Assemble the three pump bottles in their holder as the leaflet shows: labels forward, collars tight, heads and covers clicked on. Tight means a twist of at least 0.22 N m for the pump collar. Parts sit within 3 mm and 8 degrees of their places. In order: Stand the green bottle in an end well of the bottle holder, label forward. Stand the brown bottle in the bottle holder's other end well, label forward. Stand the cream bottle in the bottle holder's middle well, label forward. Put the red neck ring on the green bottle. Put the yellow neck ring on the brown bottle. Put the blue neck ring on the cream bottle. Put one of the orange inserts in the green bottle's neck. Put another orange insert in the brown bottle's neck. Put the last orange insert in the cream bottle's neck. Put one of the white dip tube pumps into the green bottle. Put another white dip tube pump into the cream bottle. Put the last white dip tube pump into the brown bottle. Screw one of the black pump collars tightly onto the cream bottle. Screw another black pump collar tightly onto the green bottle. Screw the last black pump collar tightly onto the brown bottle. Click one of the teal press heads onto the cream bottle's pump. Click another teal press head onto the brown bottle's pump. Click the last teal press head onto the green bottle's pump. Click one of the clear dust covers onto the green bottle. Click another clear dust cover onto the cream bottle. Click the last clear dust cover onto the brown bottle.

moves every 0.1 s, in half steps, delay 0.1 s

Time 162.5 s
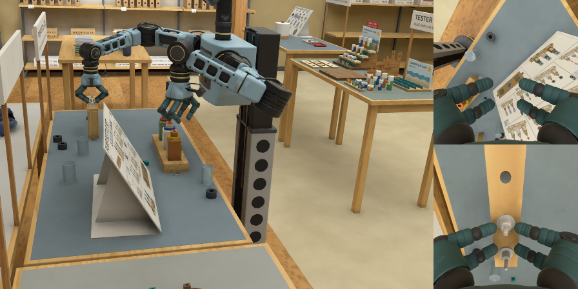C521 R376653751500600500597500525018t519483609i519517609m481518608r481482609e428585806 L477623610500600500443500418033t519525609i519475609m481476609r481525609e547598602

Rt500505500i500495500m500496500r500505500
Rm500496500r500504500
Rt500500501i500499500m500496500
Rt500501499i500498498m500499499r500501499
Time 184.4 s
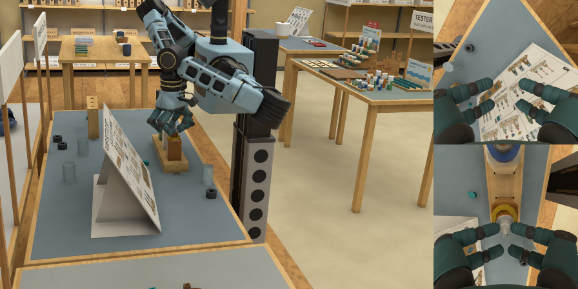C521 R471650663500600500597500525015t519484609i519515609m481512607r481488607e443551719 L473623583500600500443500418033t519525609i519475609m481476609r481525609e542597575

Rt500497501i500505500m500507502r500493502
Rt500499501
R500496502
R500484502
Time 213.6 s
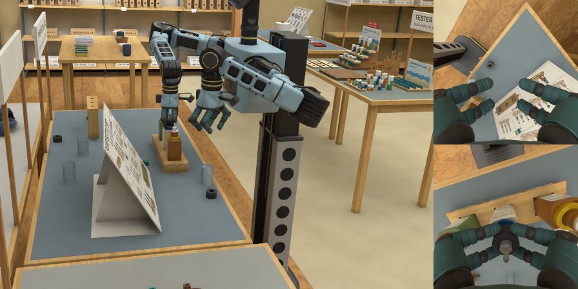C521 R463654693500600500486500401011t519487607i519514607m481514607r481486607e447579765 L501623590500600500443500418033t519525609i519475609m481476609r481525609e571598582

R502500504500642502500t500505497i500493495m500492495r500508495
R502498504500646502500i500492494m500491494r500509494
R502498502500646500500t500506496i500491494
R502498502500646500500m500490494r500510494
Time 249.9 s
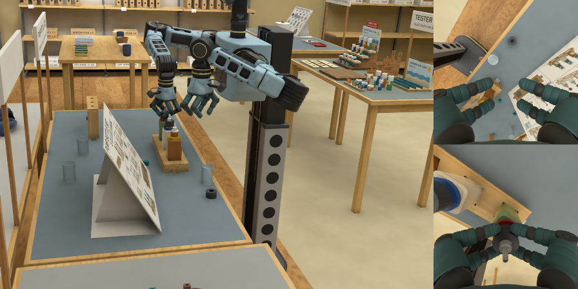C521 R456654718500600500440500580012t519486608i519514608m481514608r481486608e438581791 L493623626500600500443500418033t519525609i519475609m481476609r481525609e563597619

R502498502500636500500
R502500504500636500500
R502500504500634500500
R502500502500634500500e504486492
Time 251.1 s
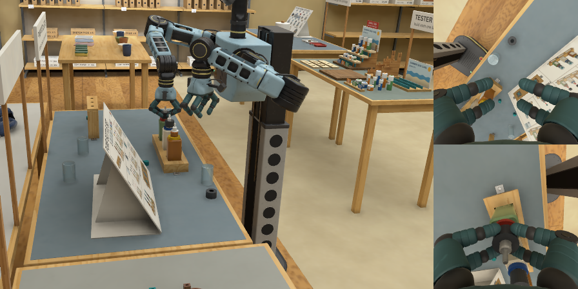C521 R456655718500600500599500485012t519486607i519514608m481514608r481486608e439576789 L493623626500600500443500418033t519525609i519475609m481476609r481525609e562598619

R500500502500580500500
R502498502500564500500
hold
R502498502500516500500
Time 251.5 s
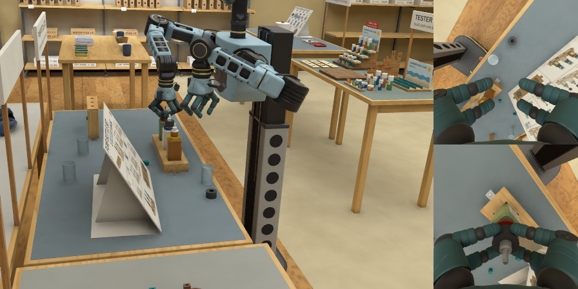C521 R456655718500600500586500448011t519486608i519514608m481514608r481486608e439575789 L493623626500600500443500418033t519525609i519475609m481476609r481525609e562598619

hold
hold
hold
R502498502500518500500e502492498
R502498502500530500500
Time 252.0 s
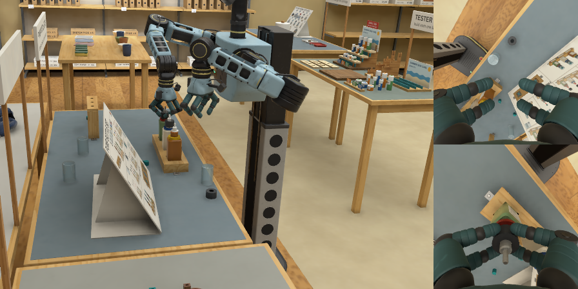C521 R456655718500600500585500447011t519486608i519514608m481514608r481486608e439574789 L493623626500600500443500418033t519525609i519475609m481476609r481525609e562598619

R502498502500528500500
hold
hold
hold
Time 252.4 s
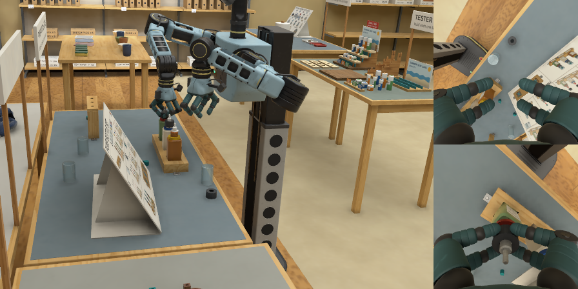C521 R456655718500600500577500437011t519486608i519513608m481514608r481487608e440574788 L493623626500600500443500418033t519525609i519475609m481476609r481525609e562598619

hold
Rt500503498i500496497m500496497r500505497 L511498491t500498499i500502499m500502499r500498499
Rt500499500i500500499m500500499r500501500 L521502475t500497499i500504498m500504498r500496498e527494512
R502484502t500498500i500502500m500502500r500498500 L539514452500498500500t500499499i500502499m500502499r500498499e547492523
R502466504t500496500i500504500m500504500r500495500 L552536435500496500500t500500501i500500501m500500501r500500501e568484536
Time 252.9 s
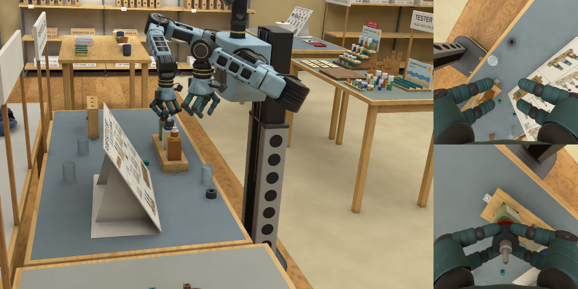C521 R456655718500600500577500436013t519485608i519514608m481515608r481486608e440573788 L494623623500600501444501417029t519523608i519477608m481478608r481523608e566597620

R502436506498504500500t500494500i500507500m500506500r500492500 L554574431498494500500i500499501r500501501e570476542
R499410512t500493500i500508500m500507500r500492500 L547608441498494500500m500499501
R496398536500506500500t500496501i500506501m500504501 L534630458
R490400568502508500500t500499501i500502501r500498501 L523634475498496500500
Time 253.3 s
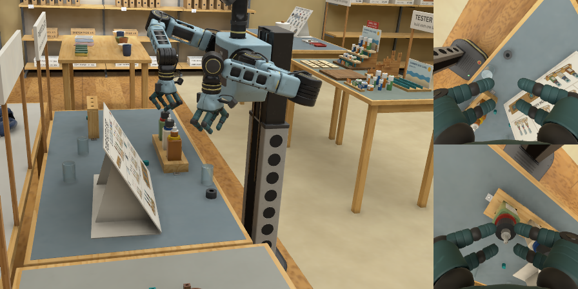C521 R456643719500600499576500435027t519478608i519521608m481521608r481479608e441568794 L502637612500600502446501416030t519523609i519477609m481477609r481523609e577594627

R484414605502510500500 L513624489498496500500e509498511
R481430635502512500500 L508608496e504502502
R480448653502514498500 L504588502498498502500
R479460661502516498500 L504572504498498502500
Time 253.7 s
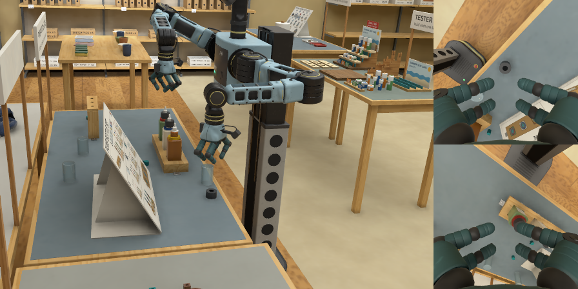C521 R453629737499600499572500430028t519478609i519522609m481522609r481478609e447564817 L505658609501600501448502415030t519523609i519477609m481477609r481523609e578594628

R479472665502516498500 L502552504
R479480665502518500500 L502532502
R479486665504518500500 L500516502
R479490665504518498500
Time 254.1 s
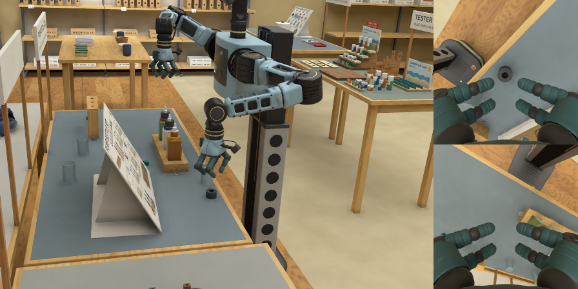C521 R449624765499600498564499423028t519478609i519522609m481522609r481478609e462574845 L505667609500600501449501414030t519523609i519477609m481477609r481523609e577593627

R479492667504516498500
R479496667504516498500
R479498665506516500500
R481500659506514500500
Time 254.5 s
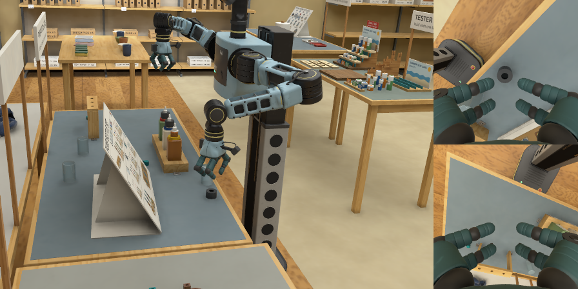C521 R445622794500600497556498417028t519478609i519522609m481522609r481478609e483590860 L505667609500600501449501414030t519523609i519477609m481477609r481523609e577593627

R484502641506512500500e581564519
R485502619504510498500e561548511
R489502588e538528504
R493500560e526512503
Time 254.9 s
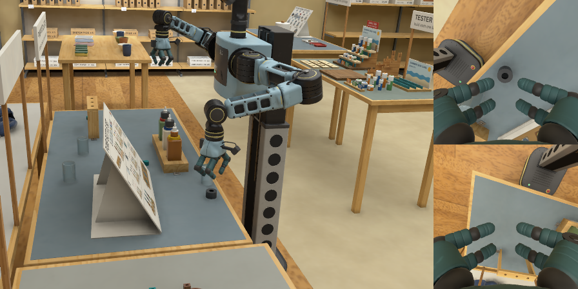C521 R442622817500600498550498414028t519478609i519522609m481522609r481478609e495599863 L505667609500600501449500414030t519523609i519477609m481477609r481523609e577593627

R498500532504502500500e512504501
Re506500500 L502500500
hold
R500500502
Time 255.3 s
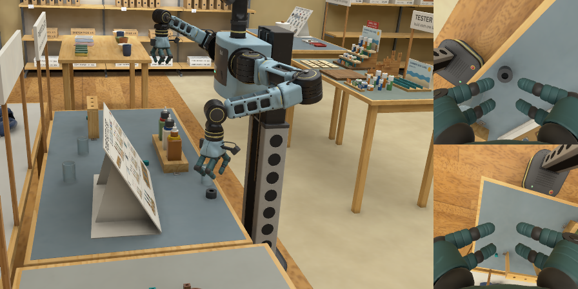C521 R441622822500600499549499413028t519478609i519522609m481522609r481478609e497599863 L505667609500600500449500414030t519523609i519477609m481477609r481523609e577593627

hold
hold
hold
hold
R500500500
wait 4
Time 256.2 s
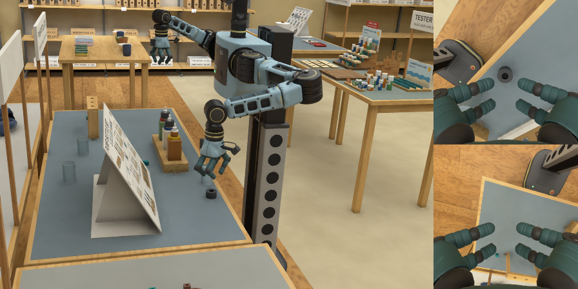C521 R441622822500600500549500413028t519478609i519522609m481522609r481478609e497599863 L505667609500600500449500414030t519523609i519477609m481477609r481523609e577593627

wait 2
L500512502
L500528502e492506496
L502552502e486506491
L502570502e481504487
L502574502e477504485
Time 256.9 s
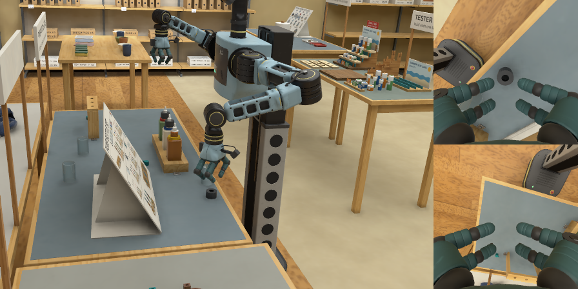C521 R441622823500600500549500413028t519478609i519522609m481522609r481478609e497599863 L505673610500600501449501414030t519523609i519477609m481477609r481523609e575594625

L502566502e477502485
L502548502e483502489
L502532502e488504493
L502516502
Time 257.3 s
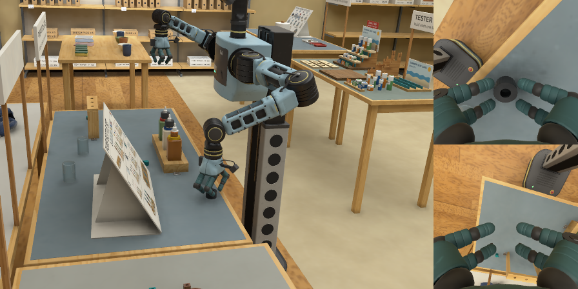C521 R441622822500600500549500413028t519478609i519522609m481522609r481478609e497599863 L505684610500600501449501414030t519523609i519477609m481477609r481523609e571594623

L502506500
hold
L502500500t500495500i500505500m500505500r500495500
hold
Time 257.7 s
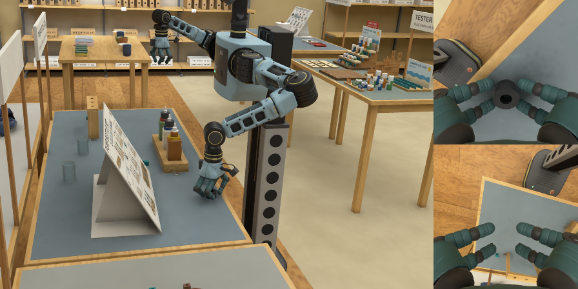C521 R441622822500600500549500413028t519478609i519522609m481522609r481478609e497599863 L505686610500600500449500414030t519523609i519477609m481477609r481523609e571594623

Lt500495500i500505500m500505500r500495500
Lt500495500i500505500m500505500r500495500
Lt500495500i500505500m500505500r500495500
Lt500495500i500505500m500505500r500495500
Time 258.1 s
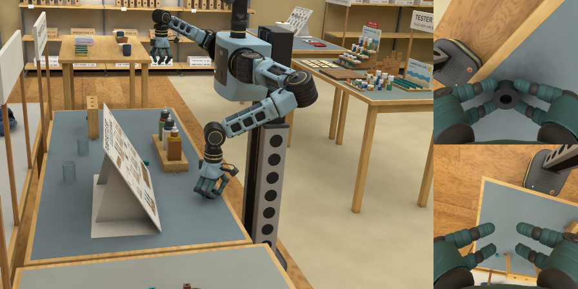C521 R441622822500600500549500413028t519478609i519522609m481522609r481478609e497599863 L505686610500600500449500414018t519517609i519483609m481483609r481517609e571594623

Lt500499499i500501499m500501499r500499499
Lt500498498i500505497m500504497r500496497
Lt500495495i500509493m500508493r500491493
Lt500493495i500511492m500511492r500489492
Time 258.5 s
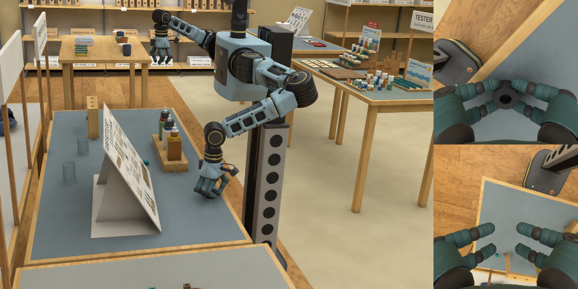C521 R441622822500600500549500413028t519478609i519522609m481522609r481478609e497599863 L505686610500600500449500414014t519515609i519485609m481485609r481515609e571594623

Lm500509494
Lt500495497i500509494m500508495r500491494
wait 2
R502510500 L500488500
R502526500 L500472500
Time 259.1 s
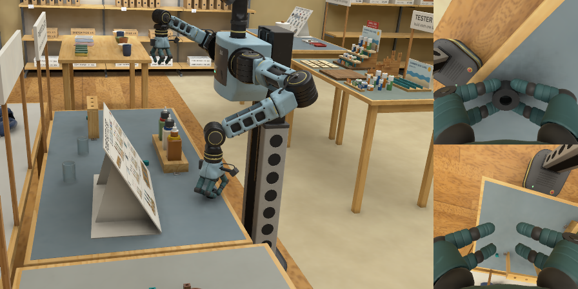C521 R441623822500600500549500413028t519478609i519522609m481522609r481478609e497599863 L505686610500600500449500414011t519514608i519486608m481486607r481514608e571594623

R502546500e524500503 L500442502500494500500
R502560502500498500500 L500414506500488500500
R504556502 L493384514500478500500e533500522
R504542502 L487362525500472500500e523504517
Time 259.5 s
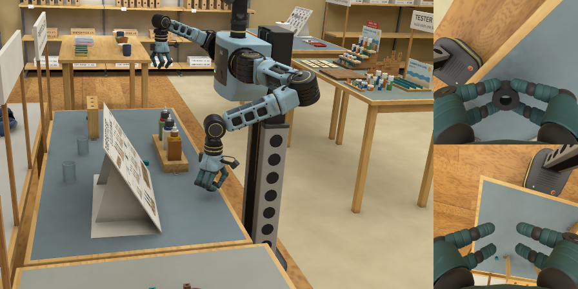C521 R441631822500600500550500413028t519478609i519522609m481522609r481478609e501600864 L505675610500600500453500412011t519514608i519486608m481486607r481514608e576593626

R502524502 L476352543500466500500e508506506
L465352560500460500500e488504491
L451364581500456498500e460500470
L438382601502454498500e430498454
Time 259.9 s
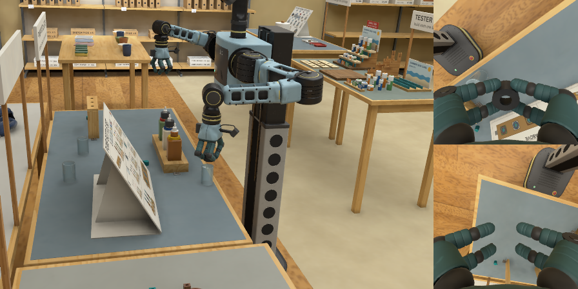C521 R441635823500600500550500414028t519478609i519522609m481522609r481478609e502600864 L500650618499600499472499404011t519514608i519486608m481487607r481514608e575594626

L427406618502454498500e401492442
L421428630502456500500e375486441
L418452636502458500500
L418468636504462500500
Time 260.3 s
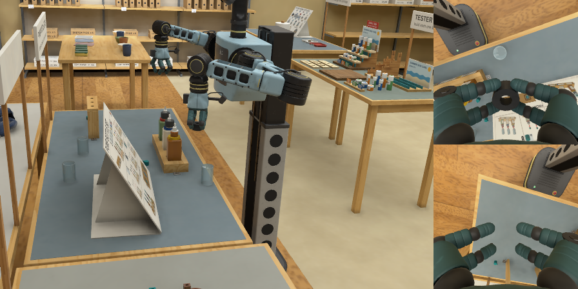C521 R441635823500600500550500414028t519478609i519522609m481522609r481478609e502600864 L487634638500600499499499400011t519514608i519486608m481487607r481514608e556592616

L425484626504466502500
L434494615504472502500
L445504597504478502500
L456512580504484502500
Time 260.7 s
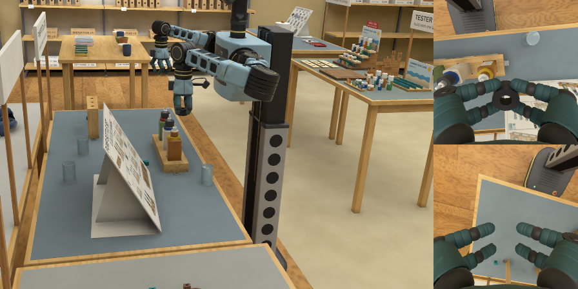C521 R441635823500600500550500414028t519478609i519522609m481522609r481478609e502600864 L474631659500600499518499402011t519514608i519486608m481487607r481514608e531588613

L473526553502490502500
L486538529
L495538512
L500528504
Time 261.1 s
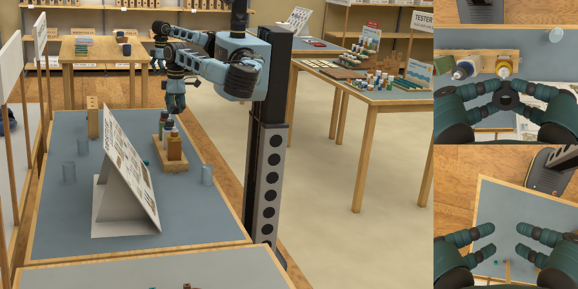C521 R441635823500600500550500414028t519478609i519522609m481522609r481478609e502601864 L469636668500600499524499403011t519514608i519486608m481487607r481514608e523589614

L502516500502500500500
hold
hold
hold
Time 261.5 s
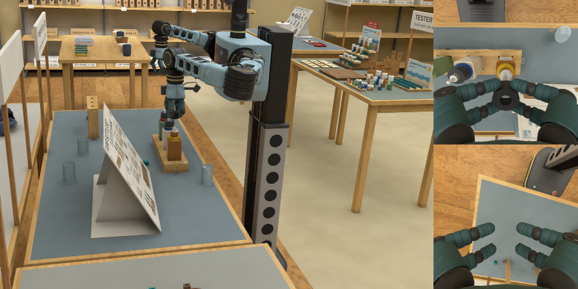C521 R441635823500600500550500414028t519478609i519522609m481522609r481478609e502600864 L469639668500600500524500403011t519514608i519486608m481487607r481514608e523590614

hold
hold
hold
R504498498 L502500498
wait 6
L504510500
L504522500
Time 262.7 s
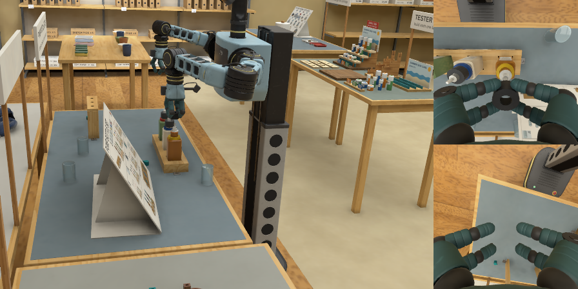C521 R441635823500600500550500414028t519478609i519522609m481522609r481478609e502600864 L469639668500600500524500403011t519514608i519486608m481487607r481514608e523590614

L504544500
L504556500500498498500
L504554500
L504540500
